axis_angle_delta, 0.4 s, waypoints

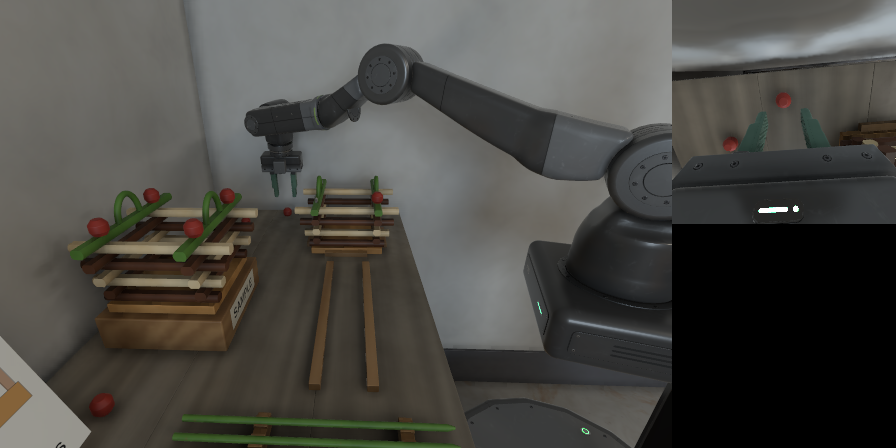R 801 -259 78, 3 -13 -99, -96 -29 0, 42. Base. Camera 331 597 397, 31 -86 -40, -94 -34 -1

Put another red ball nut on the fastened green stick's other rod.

position: 0.4 -1.0 -6.2; rotation: -0.35 -0.94 -0.01 0.6
base: 0.0 0.0 0.0
